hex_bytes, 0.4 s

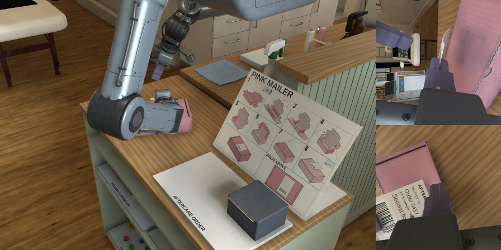R -113 621 1237, -39 91 11, 5 -10 99, 0. L -87 653 1120, -13 34 93, 5 94 -34, 0. Base. Camera 801, 0 56 83, 100 -1 0

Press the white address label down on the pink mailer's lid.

8037FC805800800800FFD7DC7FF925800800800FEC800800800
